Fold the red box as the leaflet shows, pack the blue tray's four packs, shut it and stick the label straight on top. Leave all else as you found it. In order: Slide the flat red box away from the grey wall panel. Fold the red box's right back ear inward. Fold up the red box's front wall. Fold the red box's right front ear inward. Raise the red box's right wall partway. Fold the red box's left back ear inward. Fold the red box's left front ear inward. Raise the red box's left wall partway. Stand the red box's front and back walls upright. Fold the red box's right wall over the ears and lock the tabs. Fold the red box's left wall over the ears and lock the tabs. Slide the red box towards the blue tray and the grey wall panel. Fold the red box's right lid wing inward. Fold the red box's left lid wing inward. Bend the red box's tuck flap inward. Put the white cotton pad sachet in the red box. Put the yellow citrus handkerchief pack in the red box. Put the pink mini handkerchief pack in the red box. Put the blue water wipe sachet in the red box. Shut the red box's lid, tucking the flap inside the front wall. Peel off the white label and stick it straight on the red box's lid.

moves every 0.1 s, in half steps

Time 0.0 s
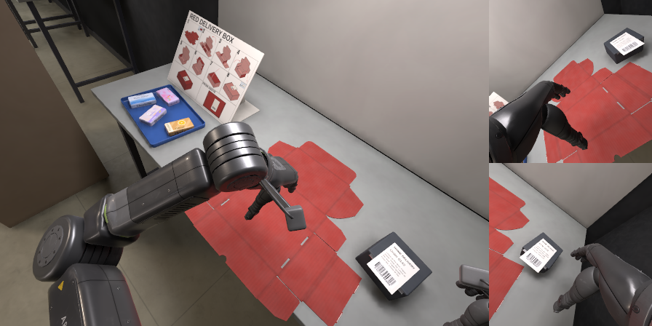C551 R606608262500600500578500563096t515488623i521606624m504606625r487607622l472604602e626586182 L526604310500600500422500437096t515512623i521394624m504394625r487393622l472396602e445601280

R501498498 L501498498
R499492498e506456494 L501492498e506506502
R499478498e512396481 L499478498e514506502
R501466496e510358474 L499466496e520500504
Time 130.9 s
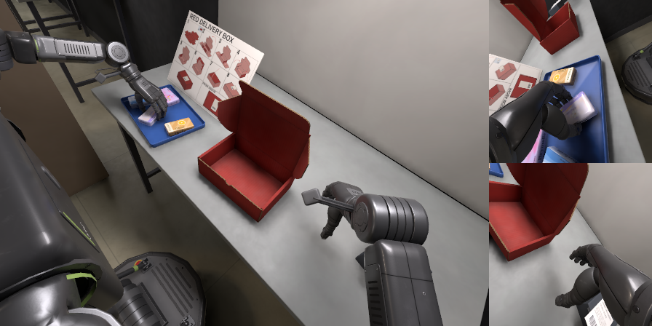C551 R562617310500600500528500596084t515497624i521596625m504596625r488596621l472597606e544581210 L427653424500600500408500539048t515484625i521422625m504422625r487425622l473424609e348582392

Lr500503500l500502500
L500490500i500502500m500502500r500503500l500502500
L500472500
L506450495l500502500
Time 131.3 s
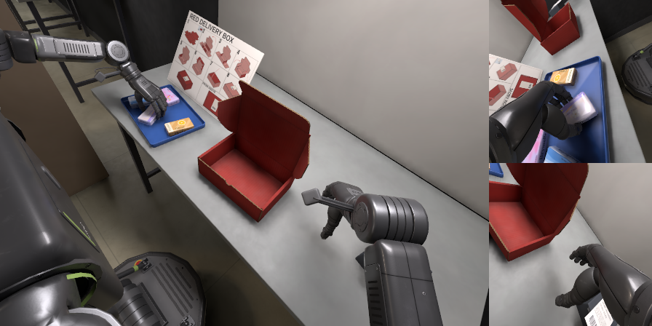C551 R562617310500600500528500596084t515497624i521596625m504596625r488596621l472597606e544581210 L427651424500600500408500539046t515485625i521423626m504424625r487428622l473426609e348582391

L515434486r500502500
L523432480i500501500
L523444478m500501500
L520464483l500501500
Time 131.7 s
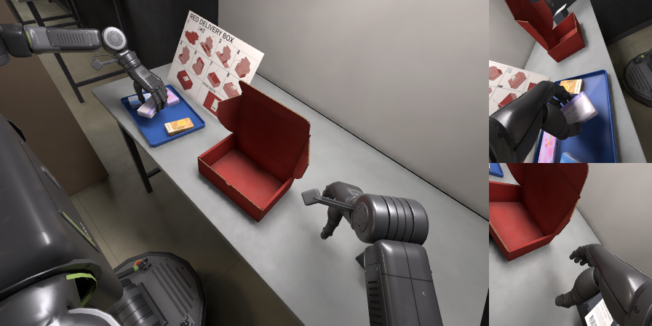C551 R562617310500600500528500596084t515497624i521596625m504596625r488596621l472597606e544581210 L431639421500600500408500539045t515485625i521424626m504425625r487429622l473428609e347580391

hold
L503494497i500501500r500502500
Lt500498500
hold
hold
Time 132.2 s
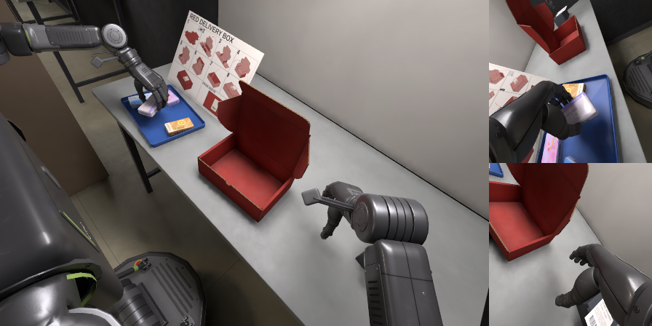C551 R562617310500600500528500596084t515497624i521596625m504596625r488596621l472597606e544581210 L432637420500600500408500539045t515485625i521424626m504425625r487430622l473428609e347579391

Lm500501500
Lt500497500i500501500l500501500
hold
Lr500502499
Li500502500m500501500
hold
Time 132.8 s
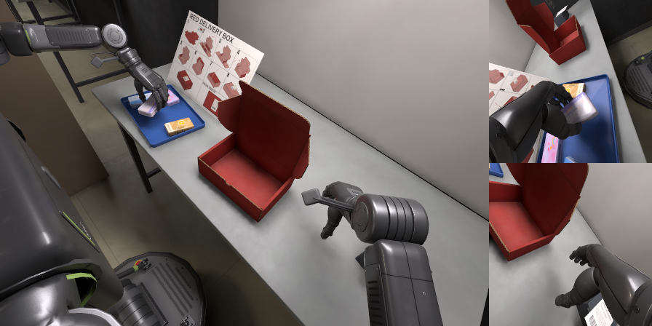C551 R562617310500600500528500596084t515497624i521596625m504596625r488596621l472597606e544581210 L432637420500600500408500539044t516484625i521425626m504426625r487430622l473429609e347579391

Ll500501500
Lt499497500m500501500r500502500
hold
Lm500501500
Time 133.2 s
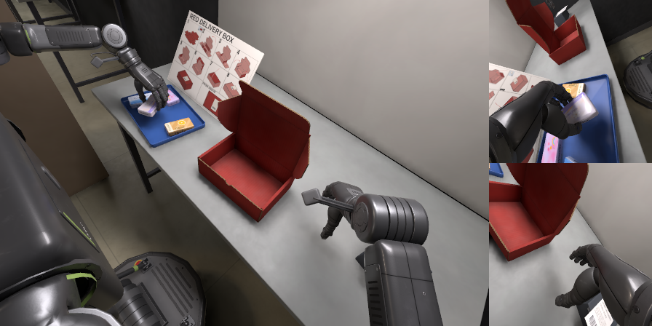C551 R562617310500600500528500596084t515497624i521596625m504596625r488596621l472597606e544581210 L432637420500600500408500539043t515484625i521425626m504427625r487431622l473430609e347579391

Lt500496500i500502500m500502500l500501500
Lr500502500
Lt500496499
Li500502499m500502499r500503500l500502500
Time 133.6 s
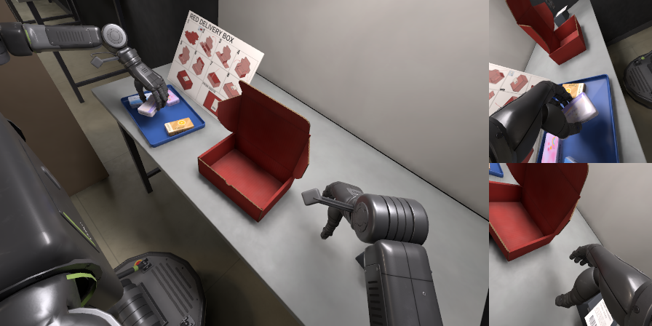C551 R562617310500600500528500596084t515497624i521596625m504596625r488596621l472597606e544581210 L432637420500600500408500539040t516483625i521426626m504428626r487432622l473431609e347579391

hold
Lm500502500
hold
hold
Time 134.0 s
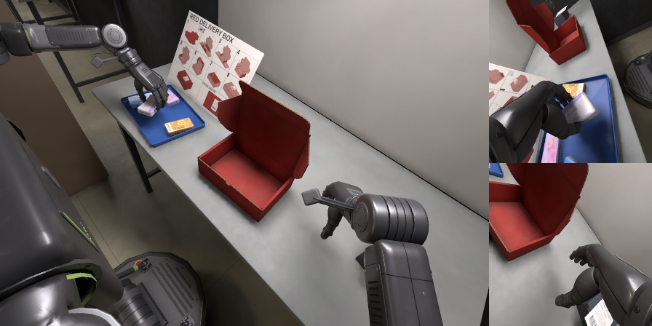C551 R562617310500600500528500596084t515497624i521596625m504596625r488596621l472597606e544581210 L432637420500600500408500539039t516482624i521427625m504429625r487433622l473432609e347579391

hold
hold
hold
Lt499497500
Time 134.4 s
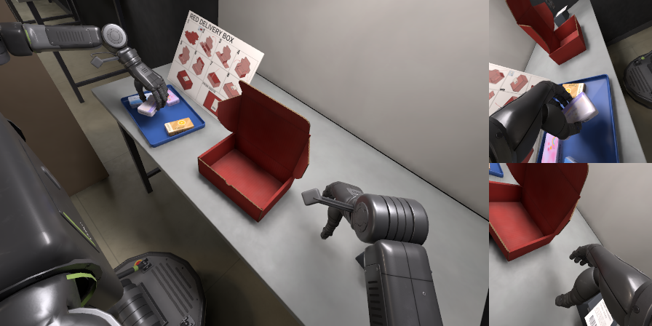C551 R562617310500600500528500596084t515497624i521596625m504596625r488596621l472597606e544581210 L432637420500600500408500539039t516482624i521427625m504429626r487433622l473432609e347579391

hold
hold
hold
hold
hold
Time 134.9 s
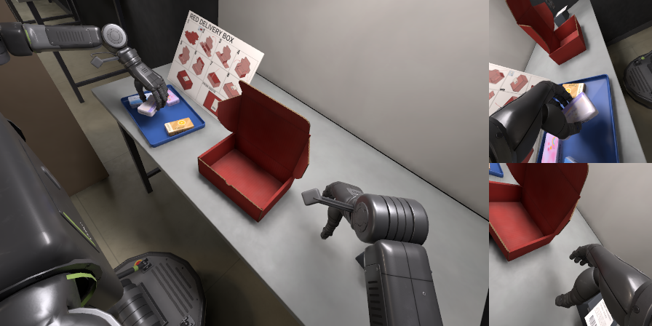C551 R562617310500600500528500596084t515497624i521596625m504596625r488596621l472597606e544581210 L432637420500600500408500539039t515482625i521427625m504429626r487433622l473432609e347579391

L512496487500492500500
L525492474500484500500
L539488455502474501500
L550484444502464501500
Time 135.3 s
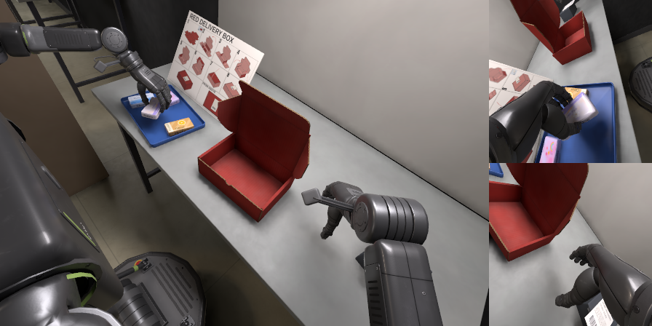C551 R562617310500600500528500596084t515497624i521596625m504596625r488596621l472597606e544581210 L437636414500600500404500527039t515482625i521427625m504429626r487433622l473432609e346579391

L559482437500460500500
L560482435500458500500
L560484433500458500500
L562484433501456498500
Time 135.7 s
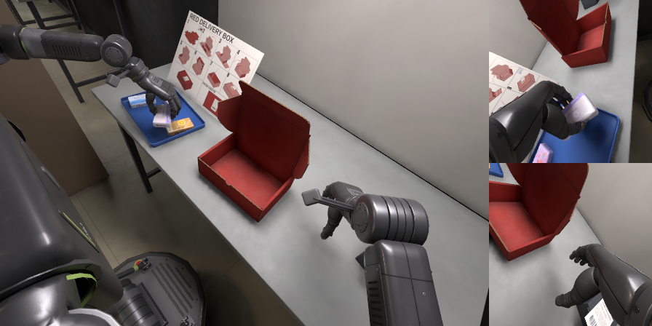C551 R562617310500600500528500596084t515497624i521596625m504596625r488596621l472597606e544581210 L448633402499600501400499500039t515482625i521427625m504429626r487433622l473432609e348579391

L562482433499456498500e541504523
L562482435498456499500
L561484437500458500500
L563486438500458500500
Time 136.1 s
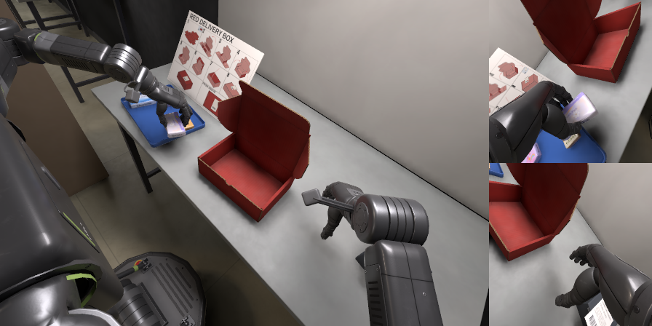C551 R562617310500600500528500596084t515497624i521596625m504596625r488596621l472597606e544581210 L460630389499600500404500472039t515482625i521427625m504429626r487433622l473432609e358581397

L565488438501456498500
L569492439501456498500
L571496440501456498500e637522525
L571498438498458499500
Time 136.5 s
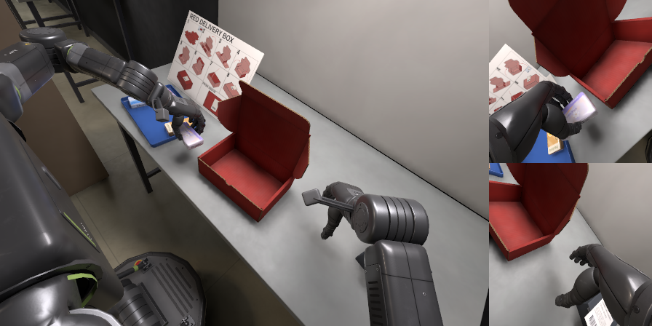C551 R562617310500600500528500596084t515497624i521596625m504596625r488596621l472597606e544581210 L474629377500600500416501446039t515482625i521427625m504429626r487433622l473432609e380586402

L576498437500458500500
L582498437500460500500
L592500438500468500500
L600502441500480500500e644508460
